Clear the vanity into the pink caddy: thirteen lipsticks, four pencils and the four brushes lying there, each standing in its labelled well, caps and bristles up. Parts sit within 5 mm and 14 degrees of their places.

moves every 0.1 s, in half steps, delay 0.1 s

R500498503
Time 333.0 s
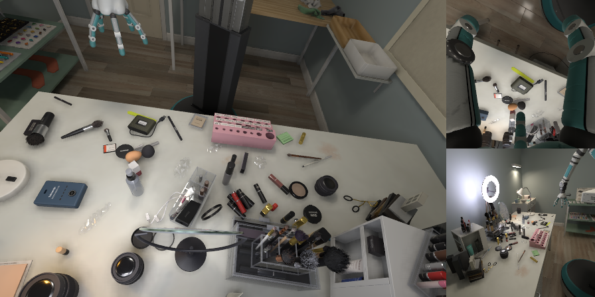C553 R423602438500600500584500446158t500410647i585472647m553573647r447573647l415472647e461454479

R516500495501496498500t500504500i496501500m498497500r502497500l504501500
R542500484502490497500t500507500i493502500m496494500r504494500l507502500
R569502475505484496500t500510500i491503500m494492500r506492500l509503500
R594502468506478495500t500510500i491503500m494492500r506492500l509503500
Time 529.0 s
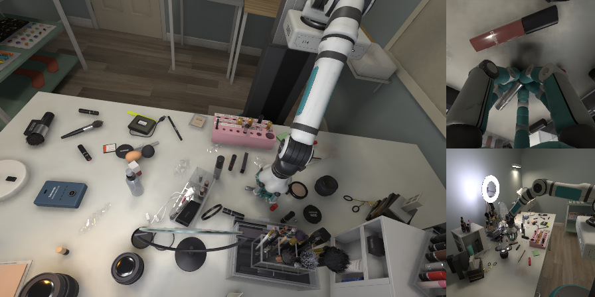C553 R564661324500600500449500414015t500485644i509496642m509510643r494516645l484491645e588534400

Ri499501499r500491496
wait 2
R499482502
R499462504
R499446514t501500500i502500501m498499499r497494498l504506497
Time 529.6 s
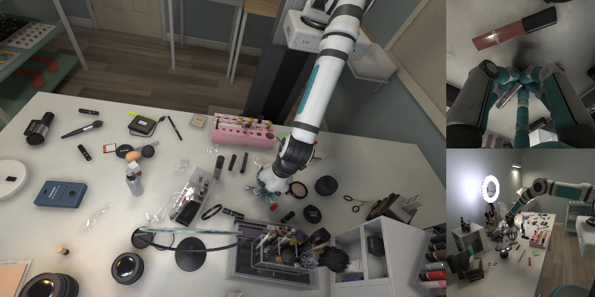C553 R564659324500600500449500414015t500485644i509496642m509510643r494517645l484491645e588533400

R498440533500502497500
R497432563498512483500i502500501r498493498
R498426589495524466500i501500500l505506497
R498416596490536453500t500502499i499501499m497497498r500491497l507507496
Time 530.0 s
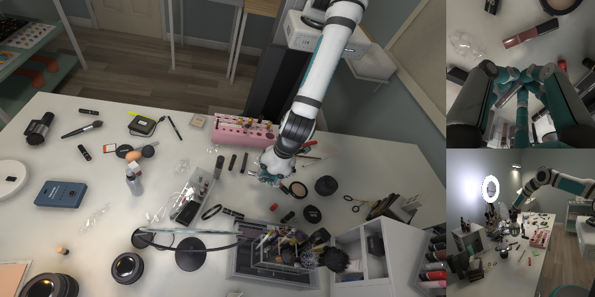C553 R564645334509600498444503417016t500485644i511496642m508511643r492517645l483490645e586518406

R500412593485542444500t500503499i498501499r501490496l508507496
R499424597480544440500i497501498m496496497l508507495
R499442604476544439500i498501499r501490496
R499466614470544437500t500503498
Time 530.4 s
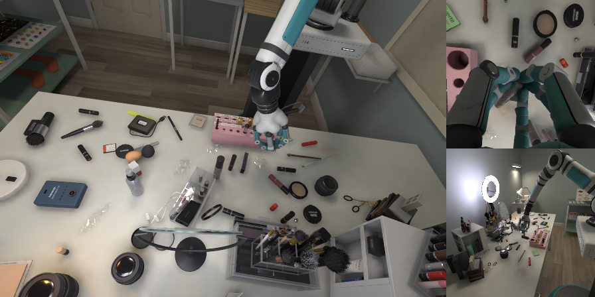C553 R565628355544587477426521437015t500485644i510496642m508511643r492516645l483490645e576499423

R499486622463544440500l508508495
R495498626453550447500
R491506626446558455500
R480512613449560471500
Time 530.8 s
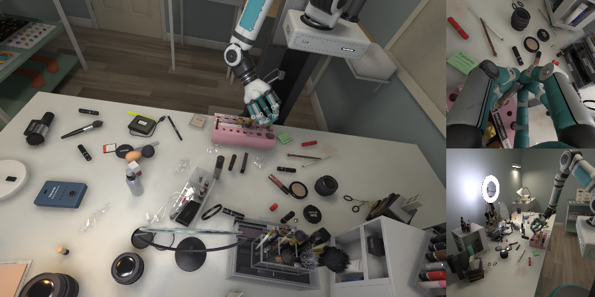C553 R564624384556544430418539459015t500485644i510496642m508511643r492516645l484490645e554500444

R471514596458558486500
R473526570474542495500m497496498
R482540544488520499500
R489544524496506499500t500501499i501500500m498498498r500492497l506508496
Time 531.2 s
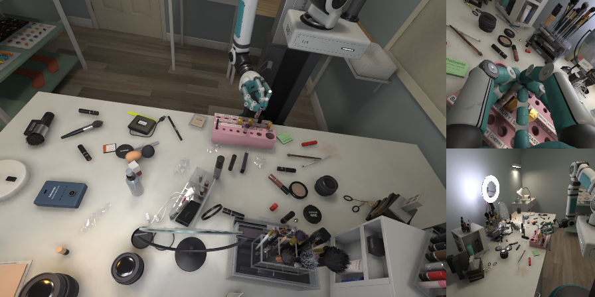C553 R557628399533523408410537477015t500485644i510496642m508511643r492516645l484490645e541510456

R494542515t501500500i502500501m499499499r499493498l504507497
R498526509
R502508504502500501500
hold
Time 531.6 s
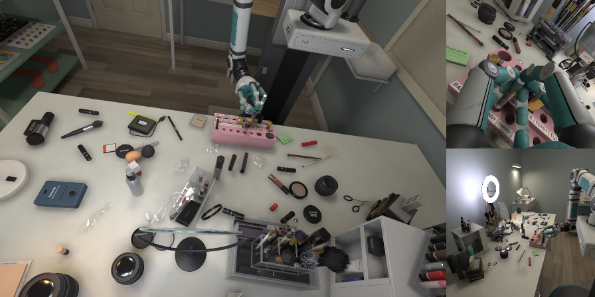C553 R556636401532522408410537478016t500485644i511496642m509511643r492517645l483490645e535520459

hold
R504512501500500503500
R504522501499498504500
R504518498
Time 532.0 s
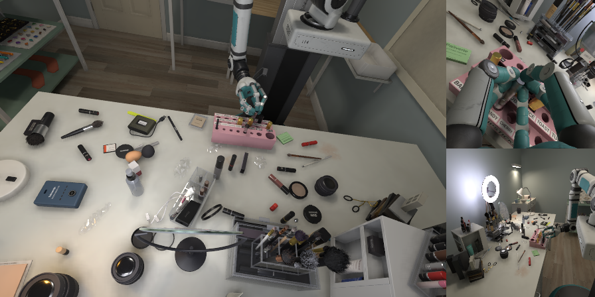C553 R556638402531523408409536478016t500485644i511496642m509511643r492517645l483490645e535521459

R504508495
R505506494
R504506495
R502506501502500501500
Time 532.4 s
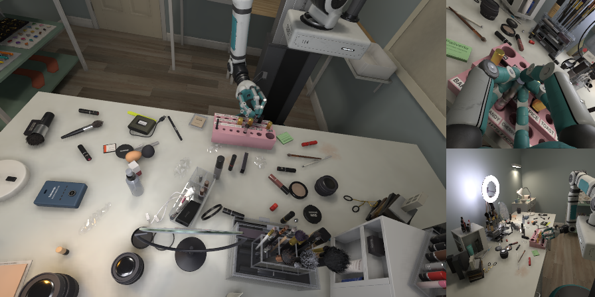C553 R557640400532523408409535477016t500485644i511496642m509511643r492517645l483491645e534524457

R499506504505500504500
R498506509512500504500m499499500
R498504513516500505500
R499504512518500506500
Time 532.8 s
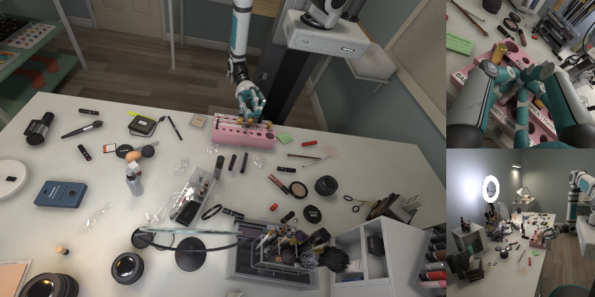C553 R556642402531529410408535479016t500485644i511496642m509511644r492517645l483491645e534523457

R499504504518500506500
R502506501514500505500
R503506500511500506500
Rm499499499
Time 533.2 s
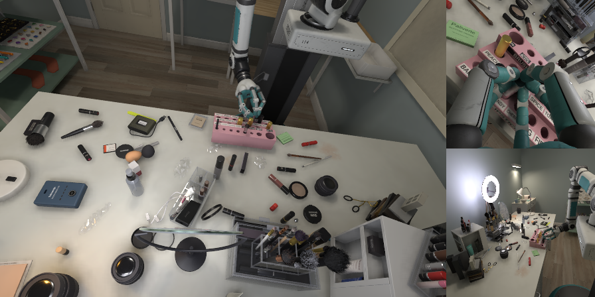C553 R556644403530541414407533483016t500485644i511496643m509511644r492517645l483491645e537517457

R502500501503500500500
Rr499492497
hold
Rr500495498l504505498
Rr500498499l501502499
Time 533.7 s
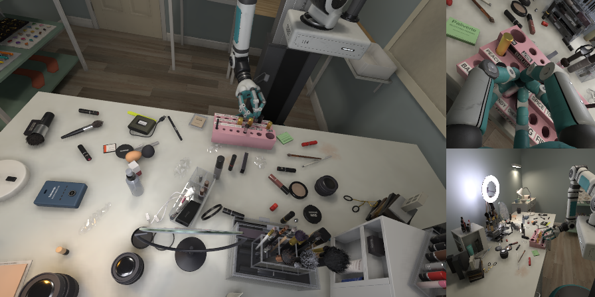C553 R556644403530543414407533484016t500485644i511496643m508511643r492517645l483491645e538516456

Rt500499500m500501500r499500500l499500500
Ri501500500m501501500r499500500
Rt500498500i502499500m501501500r499500500
Rm501501500r499501500l499500500
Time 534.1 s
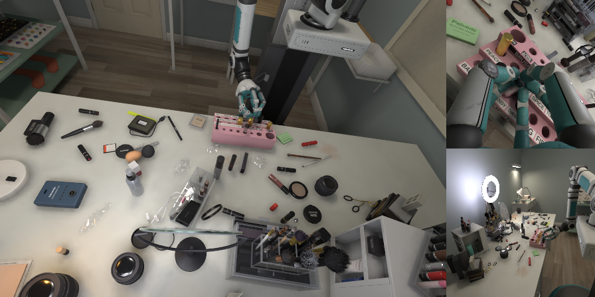C553 R556644403530543414407533484018t500484644i512496643m509512644r492518646l481490646e538516456

Rt500497500i504499500m502503500r498502499l497499499
Rt500492501i509497502m505508501r494505500l492499500
Rt500489502i513496503m507510502r492506501l491500500
Rt500491502i511496503m506509502l493501501
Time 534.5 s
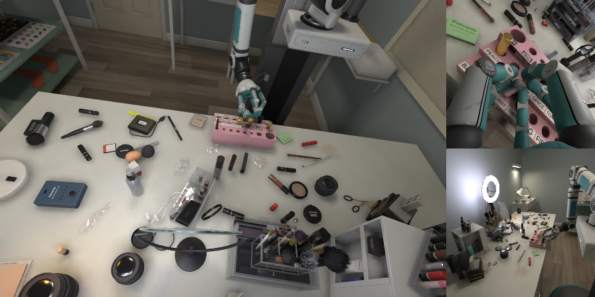C553 R556644403530543415407533484025t500480644i516495643m511515644r490520645l478489645e538516456

Rt500495501i508498502m504506502r496502501
Rt500497501
Ri503499501
Rm501501501
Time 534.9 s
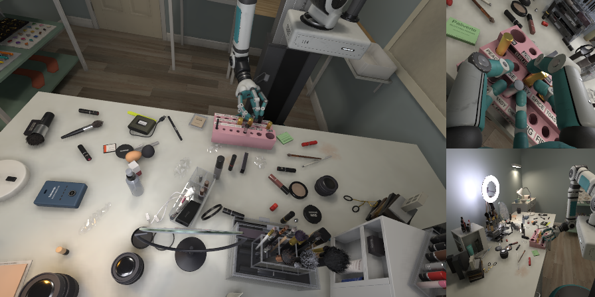C553 R556644403530543415407533484043t500470646i528491646m517524646r483524646l471490646e538516456

Rr499500500
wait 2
R495486514
R486472525
R466466525
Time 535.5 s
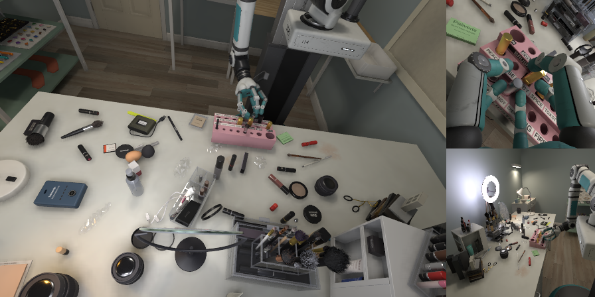C553 R555642404529543414407533484045t500470647i529491646m518525647r482524647l471490646e538515458

R445470516503498500500t500502500i499500500m499498499r501499500l500501500
R424480508520486503500t500504500i496501500m498497499r502497500l503502500
R407492500540476507500t500503499i496502499m497495498r503496499l504501499
R392500497555476514500t500501500i500501500m500499500r501499500l500500501
